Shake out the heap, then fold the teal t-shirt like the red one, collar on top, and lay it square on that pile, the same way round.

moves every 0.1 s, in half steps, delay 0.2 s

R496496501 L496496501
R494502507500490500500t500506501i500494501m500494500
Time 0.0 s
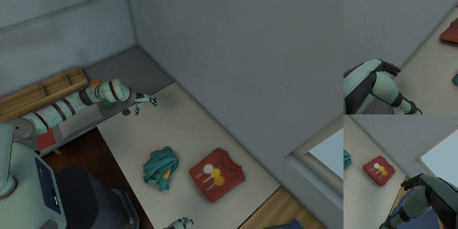C556 R498667254500600500584500554081t513490603i518589604m503590605e446623174 L466670373500600500416500446081t513510603i518411604m503410605e394668392

R492508517500476500500t500510501i500490501m500489500
R492512525500466500500t500513503i500492502m500494500 L498498500
R492514527500464498500t500502500i500499500m500499500
R490516526500464498500t500501500i500499500m500499500
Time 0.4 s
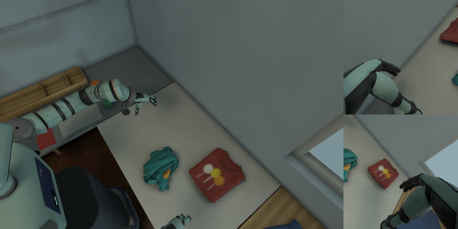C556 R497669258500600500575500566070t513499605i518580606m503581605e448624175 L466670373500600500416500446081t513510603i518411604m503410605e394668392

R488514526500464500500t500514500i500490500m500493500
R490514526500464500500t500499499i500500499m500497500
R490514526500464500500t500504500i500498500m500498500
R490514526502464500500t500494499i500504499m500501500
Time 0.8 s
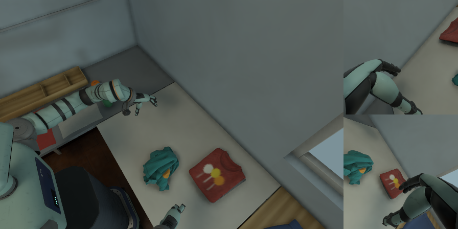C556 R496673264500600500554500584057t513506606i518575606m503578605e453627177 L466670373500600500416500446081t513510603i518411604m503410605e394668392

R490514526502464500500
R488516526500464500500
R490516524500464500500
R490514524500464500500t500499500
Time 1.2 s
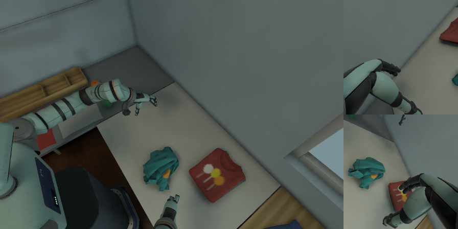C556 R494677269500600500528500596065t513501605i518579605m503578605e459631180 L467670373500600500416500446081t513510603i518411604m503410605e394668392

R490514526500466500500
R490514526500466500500
R488516524500464498500
R488516524500464498500
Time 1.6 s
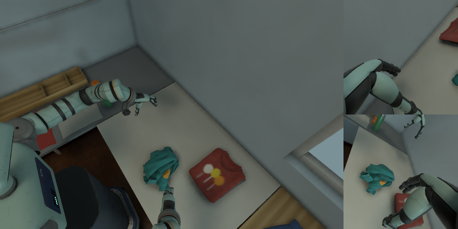C556 R492681275500600500501500600066t512500605i518579605m503578605e466637185 L467670373500600500416500446081t513510603i518411604m503410605e394668392

R488516524500464500500
R488516524500464500500
R489518522500464500500e529526534
R489518522500464500500e528524538
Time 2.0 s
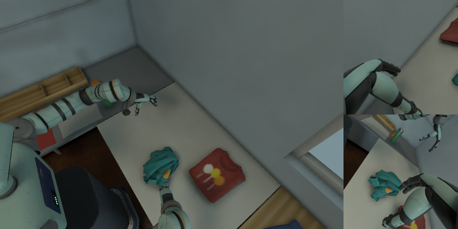C556 R490685280500600500473500596066t512500605i518579605m503578605e472643191 L467670373500600500416500446081t513510603i518411604m503410605e394668392

R489518522500464500500
R489520522500466498500
R487522520500466498500
R488520518500464500500
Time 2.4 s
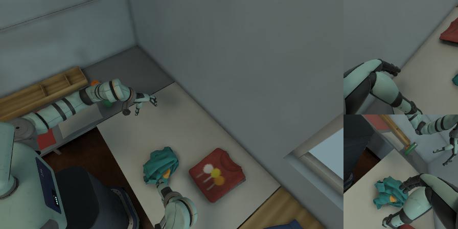C556 R489690285500600500450500587066t512500605i518579605m503578605e476647197 L467670373500600500416500446081t513510603i518411604m503410605e394667392

R487520520500464500500
R487522520498464500500
R487522520499464498500
R488522518500466498500
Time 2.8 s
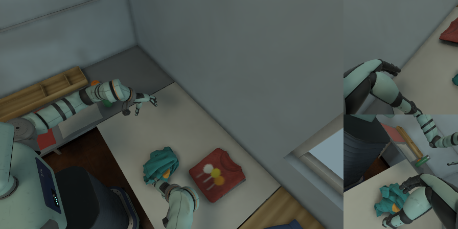C556 R486696289500600500426500567066t512500605i518579605m503578605e482654207 L467670373500600500416500446081t513510603i518411604m503410605e394668392

R486524517500466500500
R486524517500464500500
R488522518500464500500
R488522518500464498500
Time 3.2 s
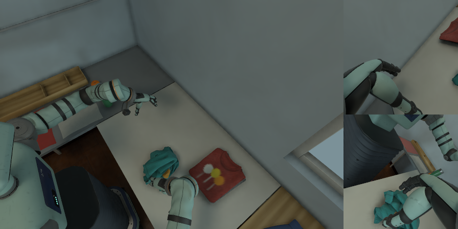C556 R484702293500600500410500544066t512500605i518579605m503578605e484659216 L466670373500600500416500446081t513510603i518411604m503410605e394668392

R486524517500464498500
R486524517500464500500
R488524516500464500500
R488522516500466498500
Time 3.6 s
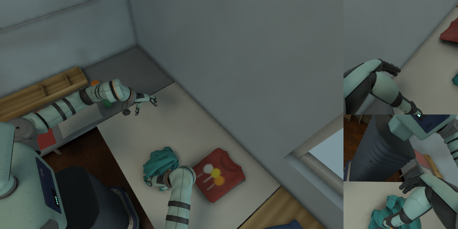C556 R481708297499600500402499518066t512500605i518579605m503578605e486663226 L466670373500600500416500446081t513510603i518411604m503410605e394668392

R488524518500466498500
R488524518500464498500
R486524515500464500500
R489514512500474500500
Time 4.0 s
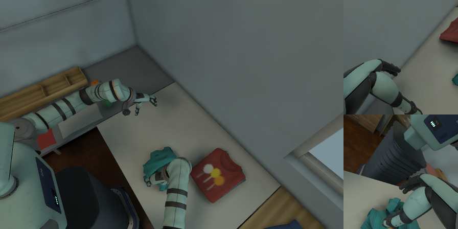C556 R479714301500600500400500490066t512500605i518579605m503578605e486667236 L466670373500600500416500446081t513510603i518411604m503410605e394668392

R495504505
R498498500500498498500
hold
hold
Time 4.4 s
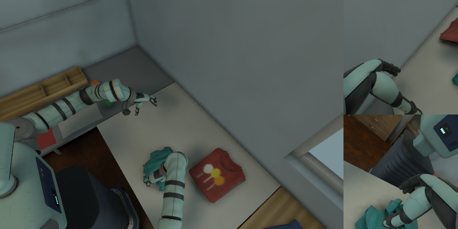C556 R478716303500600500402500478066t512500605i518579605m503578605e485668240 L466670373500600500416500446081t513510603i518411604m503410605e394668392

hold
hold
R496496499
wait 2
R499498498i500498500
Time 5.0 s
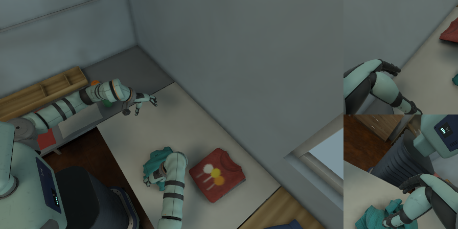C556 R478716303500600500402500478066t512500605i518579605m503578605e485668240 L466670373500600500416500446081t513510603i518411604m503410605e394668392

R498514500500496500500t500504500i500494500m500495500
R498532500500492500500i500494500
R500538502500490500500t500504500i500494500m500495500
R500538502500490500500t500504500i500496500m500495500
R498538500500490500500t500504500
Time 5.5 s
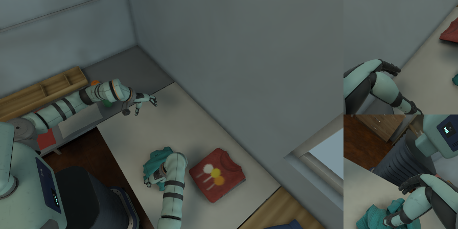C556 R478721303500600500403500474058t513503605i518573605m503574605e484671242 L466670373500600500416500446081t513510603i518411604m503410605e394668392

R500538500500490498500t500504500
R498540501t500503500i500496500
R498540501500498498500t501512499i500490499m500495499
R498538501t500502500i500498500m500499500
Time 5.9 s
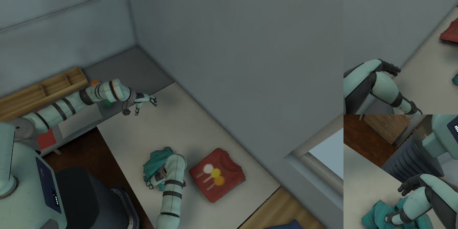C556 R478731303500600500405500467050t513507605i518570605m504570605e482677245 L466670373500600500416500446081t513510603i518411604m503410605e394668392

R498536501t500499500i500503500m500501500
R498520501i500506501
Rt500496500
hold
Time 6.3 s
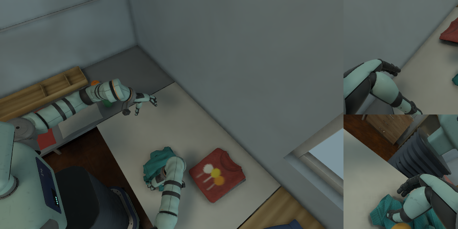C556 R478739304500600500406500467045t513511605i518568605m504569605e480682246 L466670373500600500416500446081t513510603i518411604m503410605e394668392

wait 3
Rt500502500i500498500m500497500
Rt500505500i500495500m500495500
Rt500505500m500495500
Rt500505500i500495500m500495500
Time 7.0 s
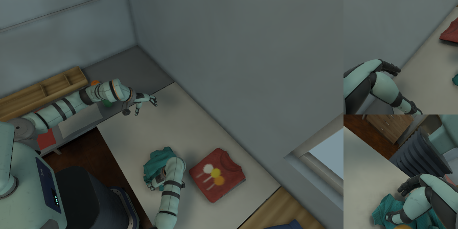C556 R478740304500600500406500467045t513510604i518568606m504568605e480682246 L466670373500600500416500446081t513510603i518411604m503410605e394668392

Rt500504500i500495500m500495500
Rt500504500i500494500m500495500
Rt500504500i500494500m500495500
Rt500504500i500494500m500495500
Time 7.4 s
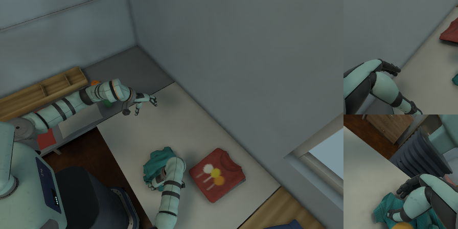C556 R478740304500600500406500467034t513514605i518561606m504561605e480682246 L466670373500600500416500446081t513510603i518411604m503410605e394668392

Rt500504500i500494500m500495500
Rt500505500i500494500m500495500
Rt500505500i500494500m500495500
Rt500505500i500494500m500495500
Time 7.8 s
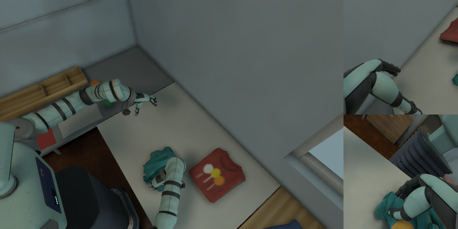C556 R478740304500600500406500467024t513518605i518554606m504555605e480682246 L466670373500600500416500446081t513510603i518411604m503410605e394668392

Rt500506500i500493500m500495500
Rt500506500i500493500m500495500
Rt500506500i500492500m500495500
Rt500507500i500492499m500495500
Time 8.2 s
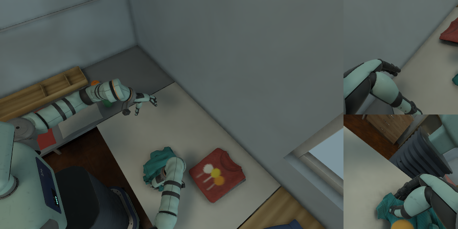C556 R478740304500600500406500467013t513523605i518547606m504550605e480682246 L466670373500600500416500446081t513510603i518411604m503410605e394668392

Rt500507500i500492498m500494500
Rt500507499m500494499
Rt500508499m500494499
Rt500505499m500494499
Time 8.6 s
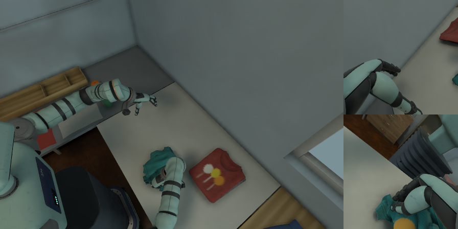C556 R478740304500600500406500467003t512527606i518541605m504544606e480682246 L466670373500600500416500446081t513510603i518411604m503410605e394668392

Rt502519493i498489495m500495497
Rt504534484i496480489m501490494
Rt506544474i495474483m501486491
hold
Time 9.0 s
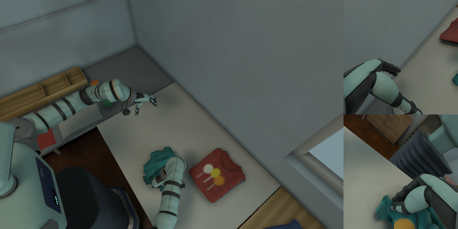C556 R478740304500600500406500467000t512528606i518539604m503542605e480682246 L466670373500600500416500446081t513510603i518411604m503410605e394668392

Rm502487492
hold
hold
hold
hold
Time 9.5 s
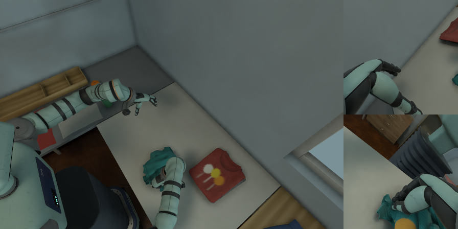C556 R478740304500600500406500467000t511529605i518538604m503542605e480682246 L466670373500600500416500446081t513510603i518411604m503410605e394668392

hold
hold
Ri495476484
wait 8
R498474501500504500500
R497450503500510500500
R497442503500514500500
R497442505500516500500m502486491
R498444510500522502500
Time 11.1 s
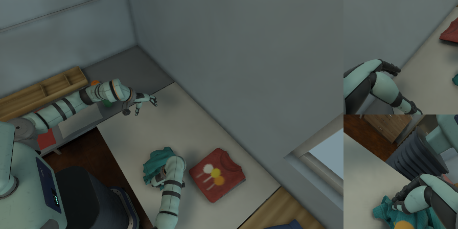C556 R478733305501600500404501472000t511530605i518538604m503542605e482677244 L466670373500600500416500446081t513510603i518411604m503410605e394668392

R497444512500526502500
R497444514500528500500
R499444512500530500500
R497444512500530502500
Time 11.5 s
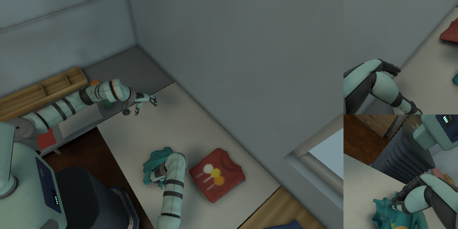C556 R478721307500600500401500489000t511530605i518538604m503542606e484670242 L466670373500600500416500446081t513510603i518411604m503410605e394668392

R497444514500528500500
R495444513500528500500
R497448512502528500500
R499468506502516500500
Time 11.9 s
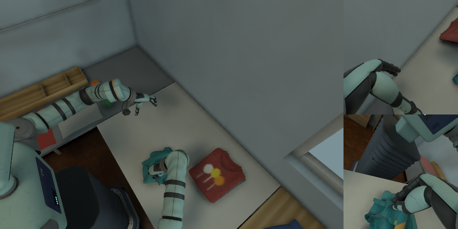C556 R478709310501600500401501511000t510530605i518538604m503543606e486664240 L466670373500600500416500446081t513510603i518411604m503410605e394668392

hold
R498496500500500502500
hold
hold
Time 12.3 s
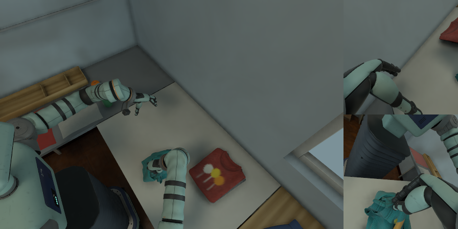C556 R478704311500600500402500521000t509531605i518537604m503543606e486663238 L466670373500600500416500446081t513510603i518411604m503410605e394668392

hold
hold
hold
hold
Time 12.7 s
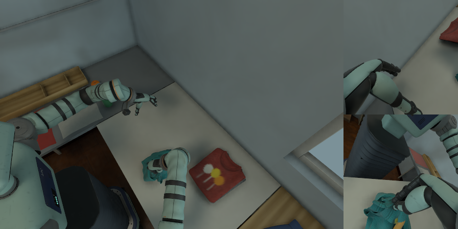C556 R478704311500600500402500521000t509531605i518537604m503544606e486663239 L466670373500600500416500446081t513510603i518411604m503410605e394668392

hold
hold
hold
hold
hold
hold
Rt510540476
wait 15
R499476506500516498500 L487494503497500497500
R501454515500530498500 L476494507493500494500
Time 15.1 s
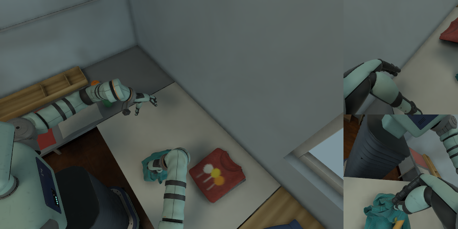C556 R478704311500600500402500521000t508532604i518537604m502544606e486663239 L466670373500600500416500446081t513510603i518411604m503410605e394668392

R500446516500532500500 L470494507491500494500
R500446516500532500500 L470494507489500493500
R500446516500532500500 L473494508489500493500
R503448515500532500500 L475494508491500496500
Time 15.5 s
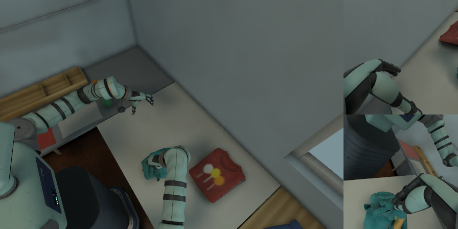C556 R478693315501600500410501543000t507533604i518536603m502545607e487657237 L461669375505600493416500446081t513510603i518411604m503410605e388670396

R503448515502532500500 L473494508491500496500
R500446516502534500500 L473494508491500494500
R500446516500534500500i496479486e499464498 L473494508491500494500
R502446517500532500500t512537477i496480486e498464501 L471494508491500496500
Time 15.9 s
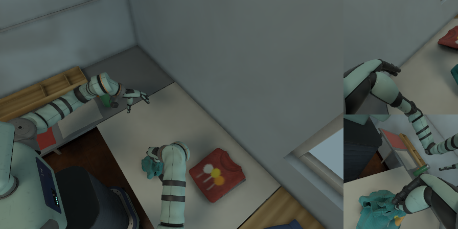C556 R479682319500600500424500565000t506534604i517535603m502546607e487651235 L456668377509599486416501446081t513510603i518411604m503410605e382672399

R503448515502532500500e498468501 L474494506491500496500
R503448515502532500500t510531479i498489491m503478488 L474494506491500494500e481520504
R503448515500532500500t510530480i498490492 L473494508491500494500e479522503
R501448515500532500500t510529481 L475494508491500496500e479518503
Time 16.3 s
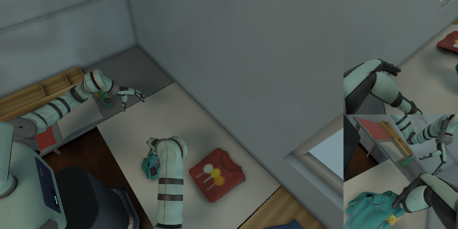C556 R480671323500600500442500582000t508541601i516526598m502549609e486643235 L451668378514597480416501446081t513510603i518411604m503410605e376675401

R501446515500532498500 L473494508491500496500
R501446515500532498500 L471494508491500494500
R502448517500534500500 L474494506489500493500
R502448517502532500500 L476494507489500495500
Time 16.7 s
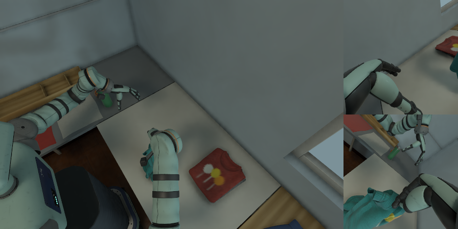C556 R481660326500600500464500593000t508541601i516527598m502550609e485634235 L445667380518595473416501446081t513510603i518411604m503410605e370679402

R503446515502532500500 L479494503491500496500
R505446515500532500500 L484494498491500494500
R505444515500532498500 L484492496491500494500
R503444515500532498500 L484492496491500494500
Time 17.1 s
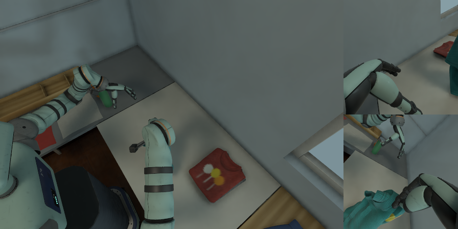C556 R482649331499600500489500599000t508541601i516527598m502550609e482626238 L441666381522591465416500446081t513510603i518411604m503410605e365681402

R502444517500534498500 L484492496491500494500
R504446517500534500500 L484494496489500495500
R505446515500532500500 L484494498489500495500e494518492
R505444515500532498500 L484494496491500494500
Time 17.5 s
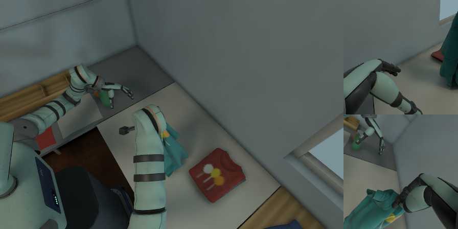C556 R483637335499600500514500599000t508542601i516527598m502550609e478617242 L438665380526587459416500446081t513510603i518411604m503410605e361684402

R505444515500532498500 L484492496491500494500
R502446517502532499500 L484492496491500494500
R502444517502532499500 L486492497491500494500
R505444515500532498500 L486494497489500493500
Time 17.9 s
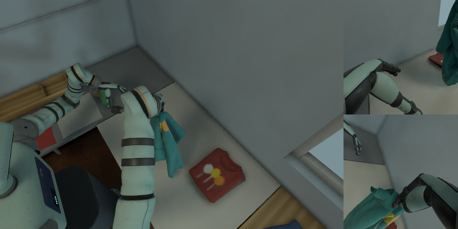C556 R485625339499600500538500592000t508542601i516527598m502550609e473608248 L435664380531583453416500446081t513510603i518411604m503410605e359687401

R505446515499532498500 L484492496489500493500
R505446515500532498500 L484494496491500494500
R505444515500534498500 L484494496491500494500
R505444515500534500500 L485492494491500496500
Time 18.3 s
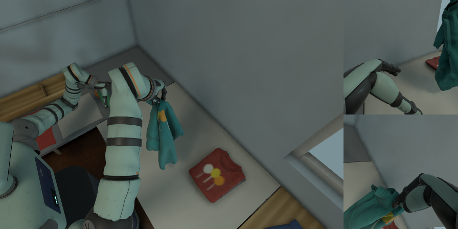C556 R486614343500600500560500580000t508542601i516527598m502550609e464600257 L432663380535577447416501446081t513510603i518411604m503410605e356691399

R505444515500532498500 L485492494491500496500
R503450513500530498500 L486494497491500494500e498520489
R501470506500518498500
R498488500500506498500 L499496496498500500500
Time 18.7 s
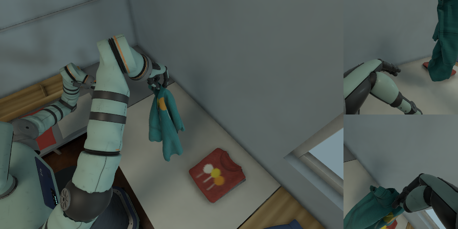C556 R487602347499600500578501563000t508542601i516527598m502550609e452597271 L429662379538572441416500446081t513510603i518411604m503410605e353694398

hold
hold
hold
hold
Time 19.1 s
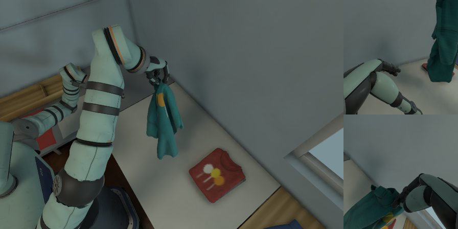C556 R487601347500600500579500561000t508543601i516527598m502550609e450596273 L429662379538571441416500446081t513510603i518411604m503410605e354694398

R497500497 L497496497
R498500493 L497494495
hold
hold
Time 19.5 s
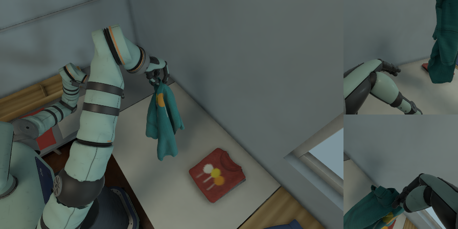C556 R487601348500600500579500561000t508543601i516527598m502550609e450596272 L429662379538571441416500446081t513510603i518411604m503410605e353694398

hold
hold
hold
hold
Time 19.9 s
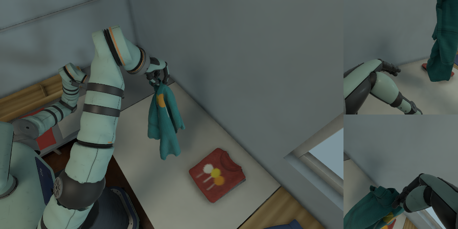C556 R487601347500600500579500561000t508543601i516527598m502550609e451596272 L429661379538571441416500446081t513510603i518411604m503410605e353694398

hold
hold
hold
hold
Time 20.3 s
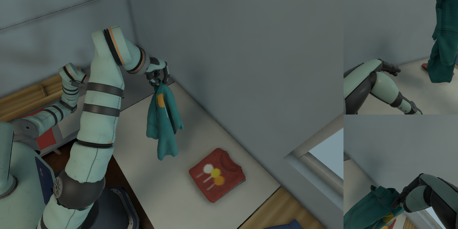C556 R487601347500600500579500561000t508543601i516527598m502550609e451596272 L429661379538571441416500446081t513510603i518411604m503410605e353694398

R499504496500490500500 L518492492493504496500t500496501i500504501m500504500
R499510496500480500500 L538486488485508492500t500490501i500510501m500510500
R501512494500476500500 L546484486483508492500t500489501i500512501m500512500
R499510494500474500500 L548484487483508492500t500494500i500505500m500505500e555514476
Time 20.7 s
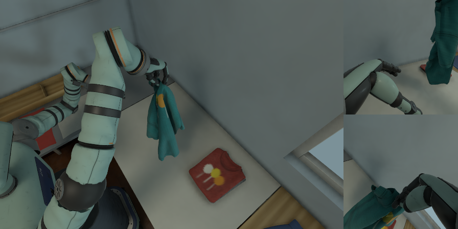C556 R487603347500600500575500567000t508543601i516527598m502550609e453597270 L433660378538566436414499449078t513506604i518416605m503415605e358695397

R497510495500474500500 L546486486483508492500t500496500i500503500m500504500e556514472
R497510495500476500500 L544484486483508492500t500491500i500505500m500503500e552512473
R497512497502476500500 L544484486484508490500t500498500i500501500m500502500
R499510496502476500500 L544486486484506490500t500491500i500505500m500503500
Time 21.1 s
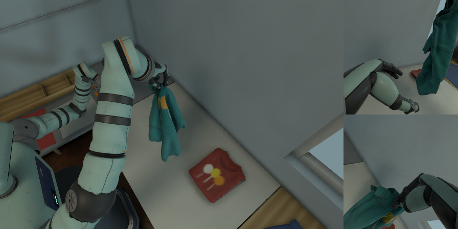C556 R487605347500600500562500578000t508543601i516527598m502550609e457598267 L442658375537556426411498454064t513499605i518423606m504422605e366696393

R499512496500476500500e514512495 L546484486483506492500t500503500i500498500m500501500
R499510496500476500500e511510496 L546484486483508492500
R499510496500476500500 L544486486483508492500m500499500
R497512497500476502500 L544486486483506492500
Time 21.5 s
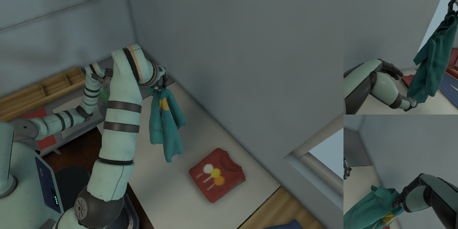C556 R487609347501600500545500590000t508543601i516527598m502550609e462601264 L454654372535542416408498461058t513495605i518424606m504424605e379698387

R497512495500476502500 L544486486483506492500
R499510496500476500500 L544484486484508490500e545498466
R499510496500476500500 L546486486483508492500e546496464
R499510498500478500500 L542486487483506492500
